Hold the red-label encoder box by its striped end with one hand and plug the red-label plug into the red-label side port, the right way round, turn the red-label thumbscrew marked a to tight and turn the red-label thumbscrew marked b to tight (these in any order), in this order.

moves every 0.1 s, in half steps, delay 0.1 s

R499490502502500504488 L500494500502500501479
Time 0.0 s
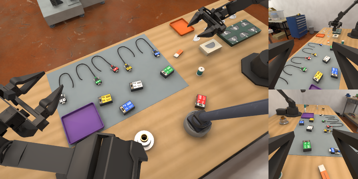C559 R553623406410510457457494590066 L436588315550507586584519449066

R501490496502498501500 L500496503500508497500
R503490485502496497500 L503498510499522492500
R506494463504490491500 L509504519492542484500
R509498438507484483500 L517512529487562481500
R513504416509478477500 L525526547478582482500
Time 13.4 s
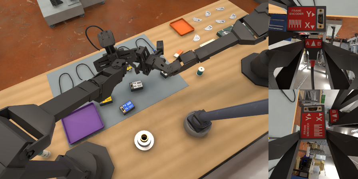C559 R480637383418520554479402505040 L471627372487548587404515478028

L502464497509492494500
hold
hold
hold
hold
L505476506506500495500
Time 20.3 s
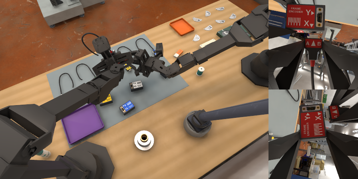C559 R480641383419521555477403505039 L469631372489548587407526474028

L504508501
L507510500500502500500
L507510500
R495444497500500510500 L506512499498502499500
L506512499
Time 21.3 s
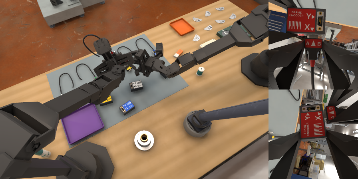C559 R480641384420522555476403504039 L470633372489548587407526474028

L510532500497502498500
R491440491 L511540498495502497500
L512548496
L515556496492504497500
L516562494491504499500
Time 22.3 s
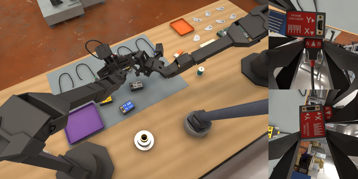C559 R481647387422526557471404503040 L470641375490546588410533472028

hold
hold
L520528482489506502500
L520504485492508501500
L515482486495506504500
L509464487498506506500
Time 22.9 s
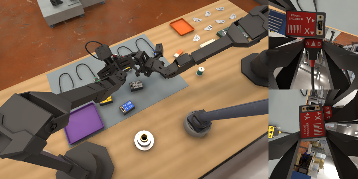C559 R481647386422526557470405504040 L470641375490547588410533472028

L505450489501504506500
L502440494504504505500
L502436497507502505500
L504434501
L503444502
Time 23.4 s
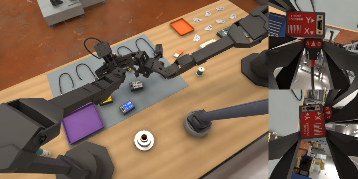C559 R480643384420523556476403505040 L470637372489549586408527473028

L505452503508502499500
hold
hold
R495448497 L501480506505500496514
R493454495 L499490502500500497500
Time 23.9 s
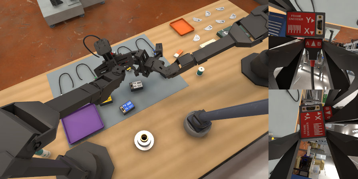C559 R479641383419521555477403505040 L470634372488549586407525473028

L502472501494502491500
R492456494 L504448501487502484500
L508430503481500475500
L505422503474494464500
L500426503470488459500
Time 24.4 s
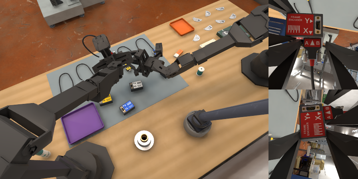C559 R479641383419521555478403505040 L470633371490556583407524473042

L498434503463480455478
L498442503447466446500
L501452506433454438500
L507464507427442434500
L509470509429432433500
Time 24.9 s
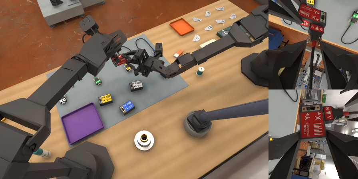C559 R479640383419521555479402505040 L468623372499578562419536454023

L509474511436420438500
L507478515444412444500
L504484515455406453500
L504486515463406462500
L504488512474422474500
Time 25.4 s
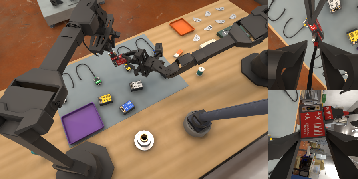C559 R479640383419521555479402505039 L469621373517596521483524404020

L503488510483442483500
L500488507492466490500
hold
L498486506
hold
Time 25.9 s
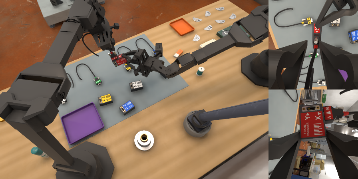C559 R479640383419521555479402505039 L470621374521597515524509403020

L502486504504494498494
L503482500501476496500
L505482493497456493500
L507482490494442491500
L508482489494444491500
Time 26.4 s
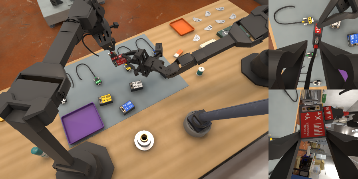C559 R479640383419521555479402505039 L470621374521597515532508406020

L507482490499462494500
L505484493
L502486497507494497500
L502486497
hold
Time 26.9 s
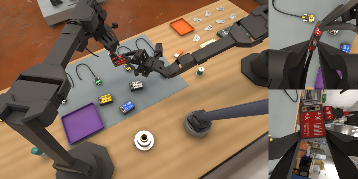C559 R479640383419521555478402505039 L470623373520597515559500419014

hold
R496464499500502507500
hold
hold
L504470498507500497496
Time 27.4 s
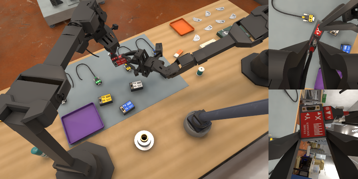C559 R479640383419521555478403505039 L470624373520597515559500419014

R494466498500500507500 L507466497
L507464497
L506464499510508500496
L507464500520550507500
R495466497 L504464501530594513500
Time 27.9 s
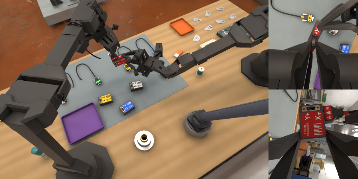C559 R479640383420521556478403505039 L471624373520597514558499419006

L507464500537628521500
L509466501537634521500
L509468501530598513500
L509472501517546504510
L503474502500472493505
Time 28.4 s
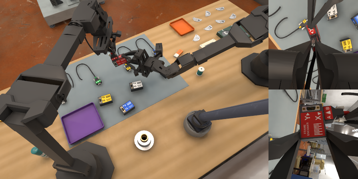C559 R479640382419521556478402505039 L471624373520597514490517402005

L500474503489412485500
L498474503479372478500
L497474505479366478500
L497474505487404484500
L498474503499456492496
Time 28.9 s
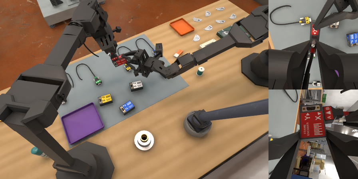C559 R479640382419521555478402505039 L471624373520597514539505408011

L500476503513530502500
L503476502525588513500
L506476502533626519500
L506476502535632520497
L506476502527598514500
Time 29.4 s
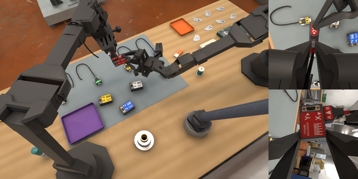C559 R479640383420521556478403505039 L471624373520597514519510402006

L506476502517546507505
L503476502502472494500
L500476503489412485500
L498476503479372478500
L495476504479366478500
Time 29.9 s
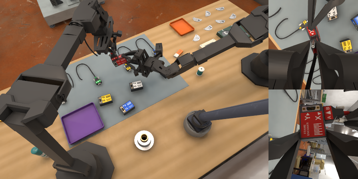C559 R479640382419521556478402505039 L472624373520597514499515401010

L495476504487404484500
L495476504497450490500
hold
hold
hold
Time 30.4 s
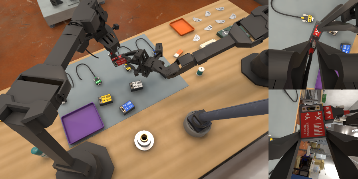C559 R479640382419521555478403505039 L471624373520597514558500418010

L503476502515546506496
L507476500527594514500
L507476500535632520500
L507476500535634520500
L507476500527598514500
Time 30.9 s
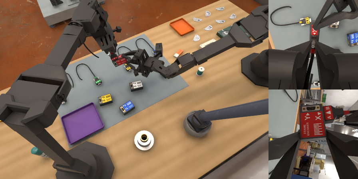C559 R479640383419521556478402505039 L471624373520597515518511402006

L504476501515544506505
L502476501500470493500
L499476502487410484500
L498476503479372478500
L496476502477366477500
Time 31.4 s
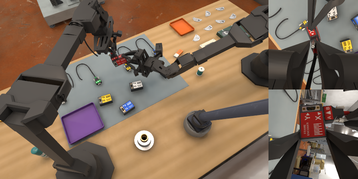C559 R479640383419521556479402505039 L472624373520597515498515401011

L495476504485402482500
L496476502497456490496
L500476503512530504500
L504476501525588513500
L504476501532628520497
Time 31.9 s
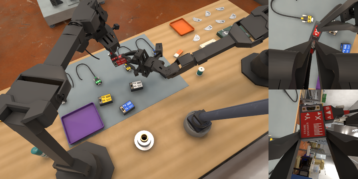C559 R479640382419521556478402505039 L471624373520597515552502415006

L506476502534632521500
L506478502527598514500
L503480502515544506510
L500480503499470494505
L498480503487412484500
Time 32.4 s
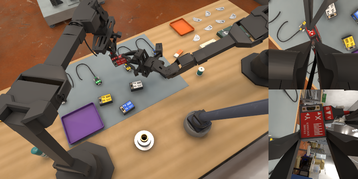C559 R479640382419521556479402505039 L472624373520597514478519404007

L498480503479374478500
L495482504477368477500
L495482504485402482500
L498482503496454492496
L502482501512530504500
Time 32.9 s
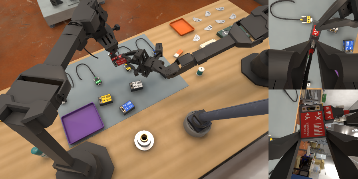C559 R479640382419521556478402505039 L471624373520597514552502415010

L504482501524588514500
L507482500532628520500
L507482500534632521500
L507480500527598514500
L506480502515546506510
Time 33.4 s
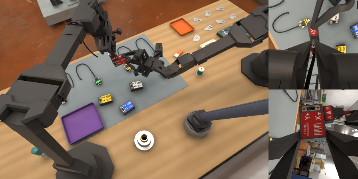C559 R479640383420521556478402505039 L471624373520597515498515401006

L502480501499472494505
L499480502487412484500
L497480500479372478500
L496482502477366477500
L496482502485402482500
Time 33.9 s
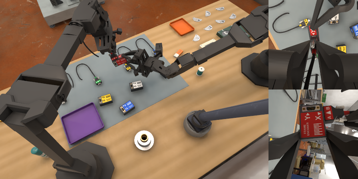C559 R479640383420521556479402505039 L472624373520597515519511402011

L496480502496456492496
L500482500512530504500
L504482501522588513497
L506482499532628520500
L506482499532632520500
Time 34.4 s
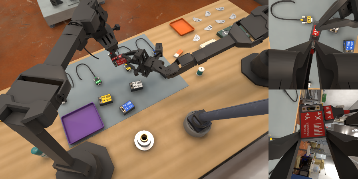C559 R479640383420521556478402505039 L471624373520597515538506408005

L506482499526598516507
L504482501515546506510
L502482501499472494505
L497482500486412485500
L496482502477372477500
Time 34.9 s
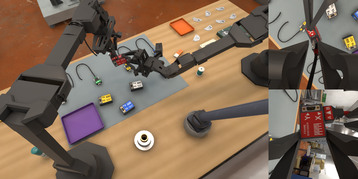C559 R479640383420521556479402505039 L472624373520597515482519403014

L494482501477368477500
L494482501484404484500
L496482502494450491500
L497482500
hold
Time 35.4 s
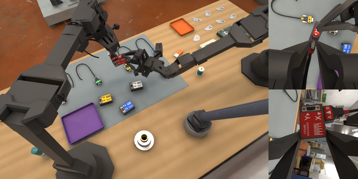C559 R479640383420521556478402505039 L471624373520597515556501417010

hold
L497486498503496500500
L495490494501496498500
hold
L496488495503506500496
L502486497513548506500
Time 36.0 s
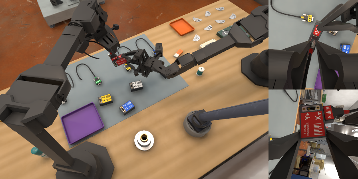C559 R479640382419521556478403505039 L471624372520597514558500419010

L505484496522594513500
L507484497531630519500
L508484496531634519497
L507482497524598514500
L506482499514544505505
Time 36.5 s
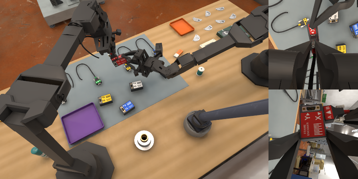C559 R479640382419521556478403505039 L471624372520597514497515401005

L504482501499472494500
L499482502486412485500
L498482503478372479500
L496482502478366479500
L496482502484402484500
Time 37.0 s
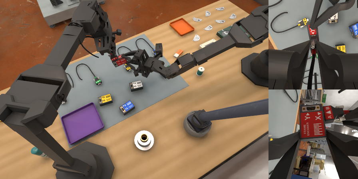C559 R479640382419521555478403505039 L471624372520597514518510402010

L498482503496456492496
L500482503512530504500
L504482501524588512500
L506482502532628517500
L507482500533634519500
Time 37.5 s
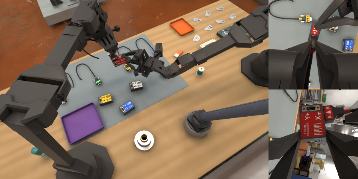C559 R479640382420521556478403505039 L471624372520597514546503411006

L507482500525598513500
L506482502515546506510
L503482502499472494505
L500482503486412485500
L497482505478372479500
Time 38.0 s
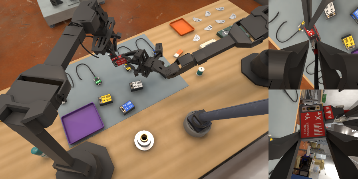C559 R479640382419521556478403505039 L471624372520597514478518404014

L494482505478366479500
L494482505484402484500
L497482505496456492496
L500482503512530504500
L504482501524588512497
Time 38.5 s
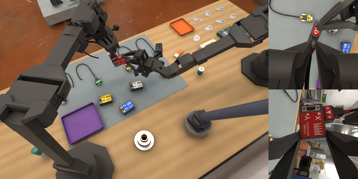C559 R479640382419521556478403505039 L471624372520597514556500417006

L506482502532628517500
L507482500533632519500
L507482500525598513507
L506482502515546506510
L503482502499472494505
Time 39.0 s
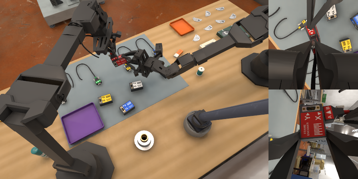C559 R479640382419521555478402505039 L471624372520597514483517403005

L498482503486412485500
L495482504478372479500
L494482505478366479500
L495482504484404484500
L495482504494450491500
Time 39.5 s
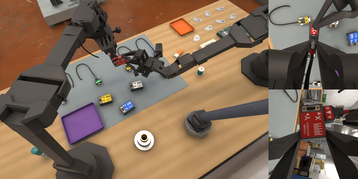C559 R479640382419521555478402505039 L471624372520597514538505408010

L498482503
L498482503
hold
L499482502507508500496
L503482502515550506500
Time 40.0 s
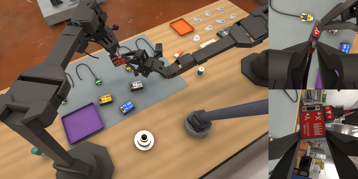C559 R479640382419521555478402505039 L471624372520597514557500418010

L506482502525596513500
L507482500532630520500
L507482500532630520500
L507482500525592513497
L507482500512536504505
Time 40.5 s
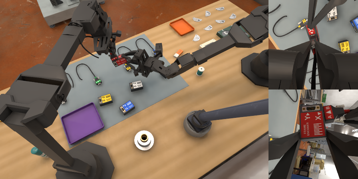C559 R479640382419521556478403505039 L471624372520597514487516402005

L503478502499462492500
L501474506487406484500
L497472508479370478500
L497472508479370478500
L495474507487408484500
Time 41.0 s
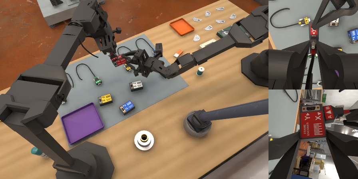C559 R479640382419521556478403505039 L471624372520597514531507405011

L497478505497462493496
L502478504514536505500
L505478503525594513500
L508478503533630519497
L509478504533630519500
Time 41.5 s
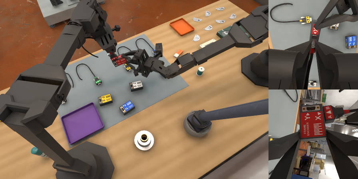C559 R479640382420521556478402505039 L471623373520597514527508404005

L508480503525592513500
L508482503514538505510
L503482502497464493505
L499482504486408485500
L497482505478372479500
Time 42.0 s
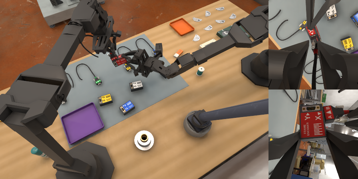C559 R479640382419521556479402505039 L471623372521597514492516402010

L497482505478370479500
L497482505486408485500
L497482505497462493496
L501482506514536505500
L505480503525592513500
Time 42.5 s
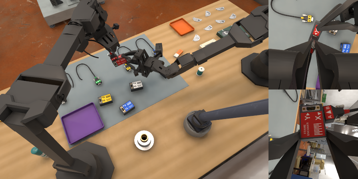C559 R479640382419521556478402505039 L471623373520597514555501417006

L506480502533630519500
L506482502533630519500
L506482502525592513500
L503482502514538505510
L500482503497464493505
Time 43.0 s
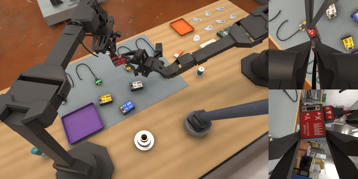C559 R479640383420521556479402505039 L471623373520597514479519404006

L498482503486408485500
L497482505479370478500
L497484505479370478500
L497484505487406484500
L498484503497462493496
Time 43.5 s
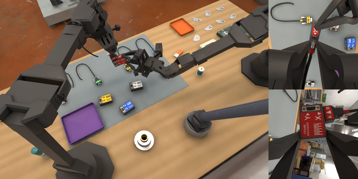C559 R479640383420521556479402505039 L471623373520597515540505409011

L502484501511536505500
L506484499524594514500
L506484499532630520500
L507484500532630520497
L503484500524592514503
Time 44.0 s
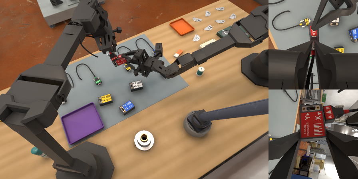C559 R479640383420521556478403505039 L472623373521597515506514401000

L502484501514548508500
hold
hold
R497468500501500506500 L500484503504498498500
hold
hold
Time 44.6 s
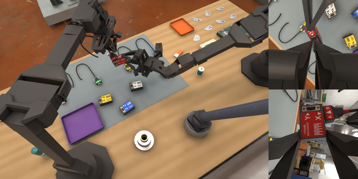C559 R479640383420521556478403505039 L472623373520597515476520405003

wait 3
L499482502
L499474502504492498500
L498464499503480495500
L496460499497452490500
L492460501492426487509
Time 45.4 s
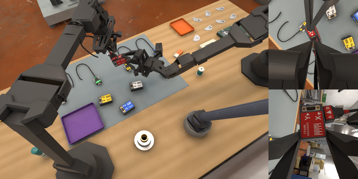C559 R479640383420521556478403505039 L472623372521597514483518403003

L493470507487406484500
L492482511486402485500
L496486512488418486500
L496488512492440490500
L498488510497464493500
